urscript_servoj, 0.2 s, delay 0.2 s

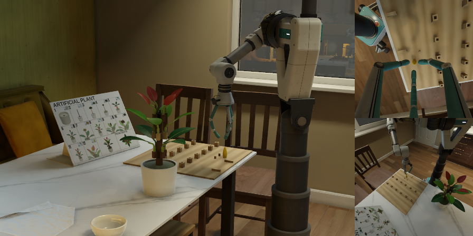R joints 77 113 -116 126 -110 57 -85, 162 -451 115, 0 0 -100, 21 -98 0, 29, tips 0 -21 200, 18 11 200, -18 10 200. Torso joints 458. Base. Camera 656 1736 698, -13 -97 -22, -99 13 1
servoj([1.3455, 1.9772, -2.0203, 2.1973, -1.9235, 0.9939, -1.4801])
rq_move(212)
set_thumb([0.000, -0.021, 0.200])
set_index([0.018, 0.011, 0.200])
set_middle([-0.018, 0.010, 0.200])
set_torso([0.458])
set_base([0.000, 0.000, 0.0000])

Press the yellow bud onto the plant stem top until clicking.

servoj([1.3537, 1.9667, -2.1173, 2.1352, -1.9603, 0.9039, -1.4628])
rq_move(213)
set_middle([-0.019, 0.010, 0.200])
set_torso([0.459])
set_base([0.000, 0.000, -0.0001])
